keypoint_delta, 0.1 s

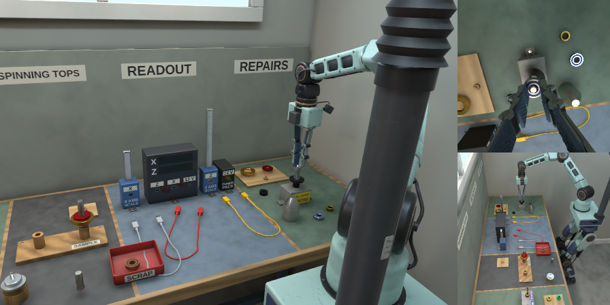R 248 464 1097, 0 100 0, 51 0 -86, 21. Base. Camera 621, 1 38 93, 100 -3 0

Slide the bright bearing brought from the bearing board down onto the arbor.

R500501500 B500500500
